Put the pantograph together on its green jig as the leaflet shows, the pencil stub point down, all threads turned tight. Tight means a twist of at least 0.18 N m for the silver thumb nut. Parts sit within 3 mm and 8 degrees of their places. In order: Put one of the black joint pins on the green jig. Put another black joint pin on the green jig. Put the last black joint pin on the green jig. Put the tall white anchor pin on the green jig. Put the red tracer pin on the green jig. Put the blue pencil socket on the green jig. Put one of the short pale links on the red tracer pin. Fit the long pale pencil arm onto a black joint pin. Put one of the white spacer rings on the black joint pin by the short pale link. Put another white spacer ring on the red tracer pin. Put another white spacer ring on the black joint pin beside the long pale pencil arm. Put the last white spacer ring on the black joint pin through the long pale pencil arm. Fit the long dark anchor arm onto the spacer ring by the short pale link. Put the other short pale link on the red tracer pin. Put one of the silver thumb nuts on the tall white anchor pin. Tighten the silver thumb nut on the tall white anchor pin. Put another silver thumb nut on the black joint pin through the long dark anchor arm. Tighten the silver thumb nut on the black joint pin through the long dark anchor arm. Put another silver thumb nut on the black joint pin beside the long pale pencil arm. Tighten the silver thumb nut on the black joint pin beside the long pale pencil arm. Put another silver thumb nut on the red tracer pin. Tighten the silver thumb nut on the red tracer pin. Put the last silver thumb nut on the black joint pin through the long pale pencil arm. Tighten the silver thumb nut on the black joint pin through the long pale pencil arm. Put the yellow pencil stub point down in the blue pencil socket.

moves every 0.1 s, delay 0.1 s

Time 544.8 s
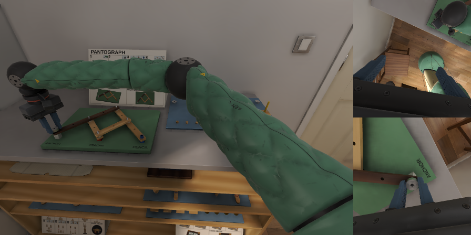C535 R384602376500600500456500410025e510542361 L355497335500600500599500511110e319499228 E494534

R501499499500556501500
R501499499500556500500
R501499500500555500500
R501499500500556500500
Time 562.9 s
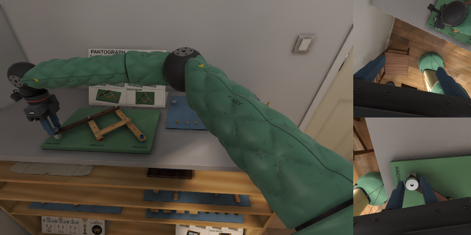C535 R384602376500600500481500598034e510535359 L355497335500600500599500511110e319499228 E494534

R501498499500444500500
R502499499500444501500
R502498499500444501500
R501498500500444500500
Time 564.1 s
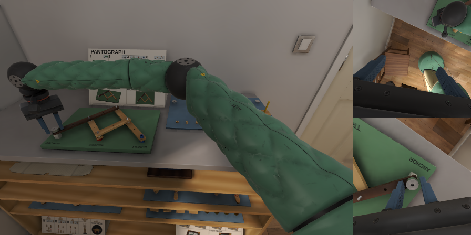C535 R384602376500600500424500434034e510543361 L355497335500600500599500511110e319499228 E494534

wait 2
R501498499500502500466
R501498499500507500500
R501498499500525500500
R502498499500543500500
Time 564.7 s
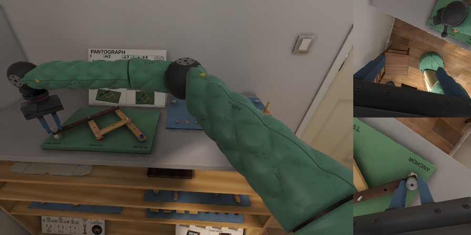C535 R384602376500600500422500437025e510542361 L355497335500600500599500511110e319499228 E494534

R502498499500552500500
R501498499500554500500
R501499499500556500500
R501499499501555500500e492497496
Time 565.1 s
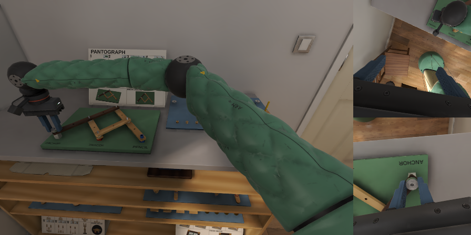C535 R384602376500600499401500511025e510540360 L355497335500600500599500511110e319499228 E494534

R501499499501554500500
R501499499500555500500
R502499499500554500500
R502499499501554500500
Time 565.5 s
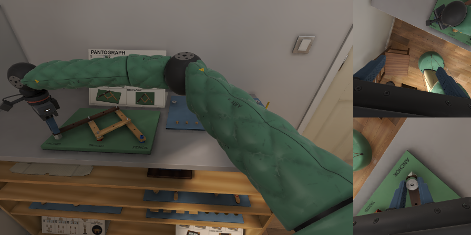C535 R384602376500600500430500571025e510538360 L355498335500600500599500511110e319499228 E494534

R502499499501555500500
R501499499500554500500e491496495
R501499500500555500500
R501499499500554500500
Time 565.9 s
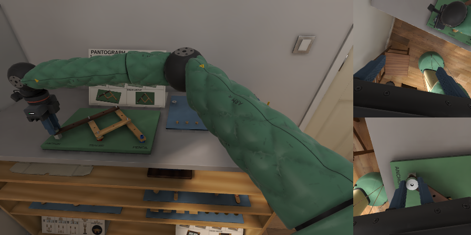C535 R384602376500600500501500600025e510535360 L355498335500600500599500511110e319499228 E494534

R502499499501555500500
R502499499501555500500
R502499500500554500500
R502499500500553499500
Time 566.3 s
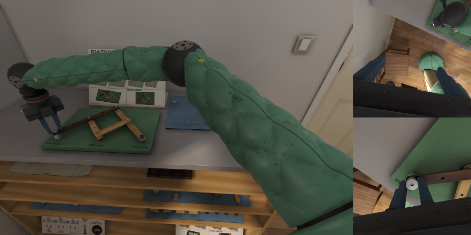C535 R384602376499600500578500563025e509530358 L355498335500600500599500511110e319499228 E494534

R502499500500541499500
R502499499500529499500
R502499499500523500500
R502499499501521499500
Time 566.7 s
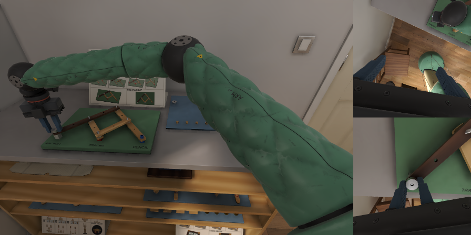C535 R384602376500600500599500514025e509528358 L355498335500600500599500511110e319499229 E494534

R502499499500521499500
R502498499500521499500
R502498499500517500500
R502499500500511500500
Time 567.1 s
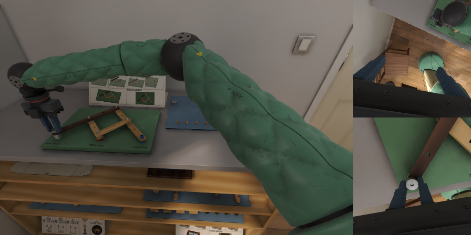C535 R384602376500600500599500488025e508526357 L355498335500600500599500511110e319499228 E494534

R502499500500508500500
R502498500500507500500
R502498499500507500500
R501498499500508500500e490503496
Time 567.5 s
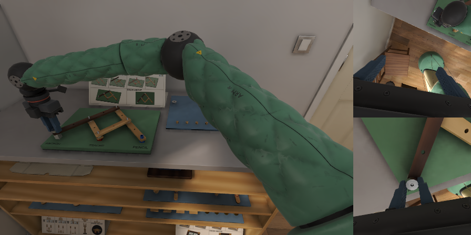C535 R384602376500600500597500475025e508526357 L355498335500600500599500511110e319499228 E494534

R501498499501513499500
R501498499501518499500
R501498499500521500500
R502498499500521500500
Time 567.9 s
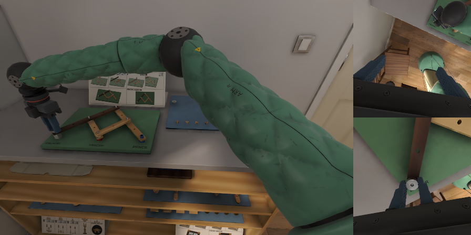C535 R384602376501600500591500459024e508523356 L355497335500600500599500511110e319499228 E494534

R502498499500521500500
R501498499500521500500
R501498499500516500500
R501498499500511500500
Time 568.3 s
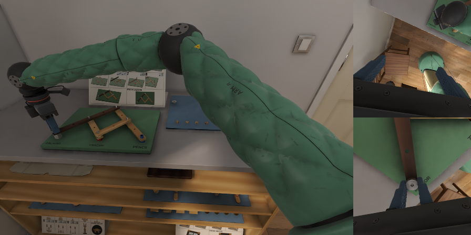C535 R384602376500600500575500434023e507521355 L355497335500600500599500511110e319499228 E494534

R501498499500509500500
R501498499500499500500
hold
hold
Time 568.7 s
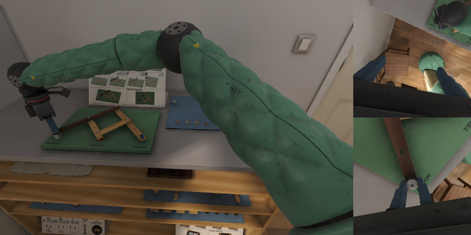C535 R384602376501600499569499428023e507521355 L355497335500600500599500511110e319499228 E494534

hold
hold
R502498499500502500500
R502498499500504500500
R501498499500508500500
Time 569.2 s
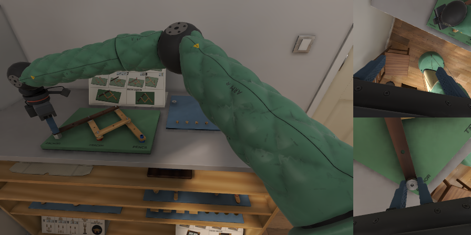C535 R384602376500600499569499428023e507521355 L355497335500600500599500511110e319499228 E494534

R501498499500513500500
R501498499501516500500
R502498499501516500500
R501498499500511500500
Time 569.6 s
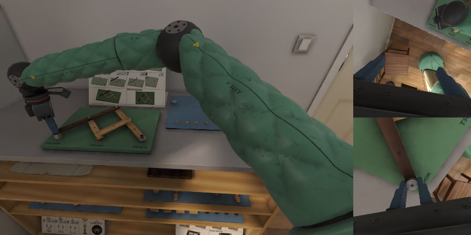C535 R384602376500600500558499419023e507520354 L355497335500600500599500511110e319499228 E494534

hold
hold
R502498499500502500515
hold
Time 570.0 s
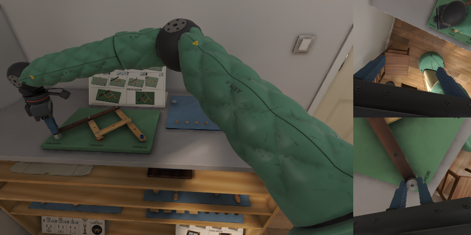C535 R384602376501600500552499414023e506519354 L355497335500600500599500511110e319499228 E494534

hold
hold
hold
hold
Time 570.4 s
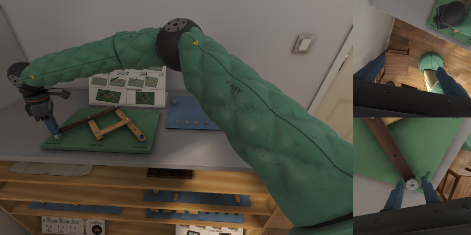C535 R384602376501600500550499414038e507519354 L355497335500600500599500511110e319499228 E494534

R501494499
R504489499
R511483501500498501500
R519482504500494501500
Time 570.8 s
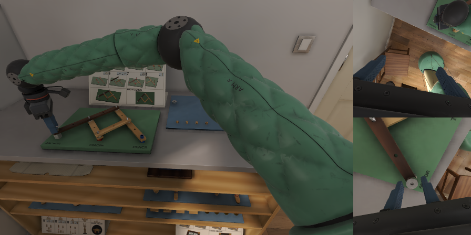C535 R385600376501600500550499414038e507518354 L355497335500600500599500511110e319499228 E494534

R531484509500489500500
R540490511500484500500
R549494514500481500500
R552497514500480500500
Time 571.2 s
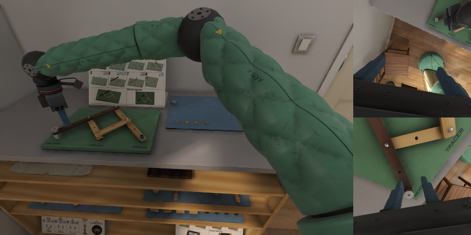C535 R398594380500600500565500424038e519514358 L355497335500600500599500511110e319499229 E494534

R554498515500479500500
R553498515500479500500
R552498514500479499500
R553498515500479499500
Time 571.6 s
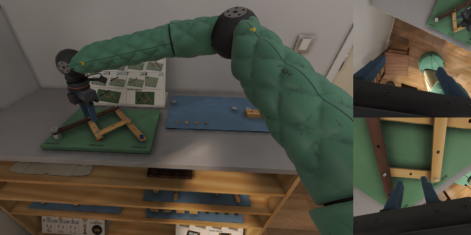C535 R419594386500600500585500447038e540514363 L355497335500600500599500511110e319499228 E494534

R553499515500479500500
R554499515500479500500
R553499514500479500500
R554498515499479500500
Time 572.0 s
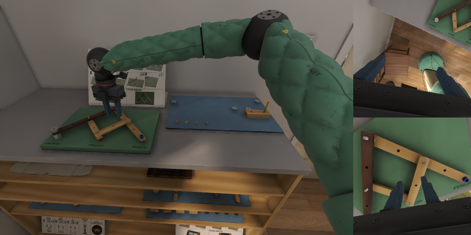C535 R441594393500600500597500475038e561515366 L354497335500600500599500511110e318500228 E494534

R554499515500479500500e542509500
R552499515500479499500e539508498
R553498515500479499500e539509497
R553498515500479500500e540511496
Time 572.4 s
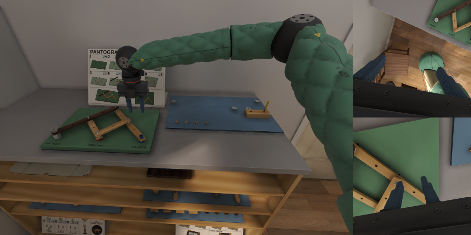C535 R462594399500600500600500505038e581517365 L354497334500600500599500511110e318500228 E494534

R553499514500479500500
R555499515500479500500
R554499515500479500500
R553498515500479500500
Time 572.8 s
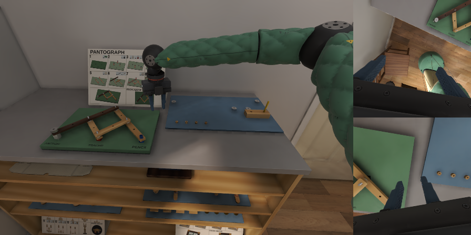C535 R484594405500600500594500535038e600521361 L354497334500600500599500511110e318500228 E494534

R553498515500479499500e533509490
R553498515500479499500e532508489
R554498515500478500500e532510488
R553499514499479500500e531513488
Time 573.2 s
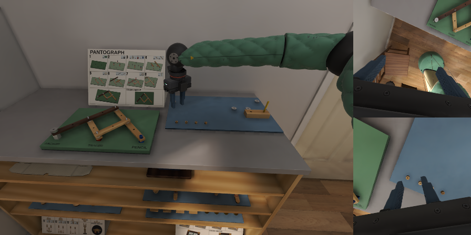C535 R506594412500600500579500562038e617524356 L354497334500600500599500511110e317500228 E494534

R553499515500479500500e529510487
R553499515500479500500
R553499515500479500500
R554499515500479500500
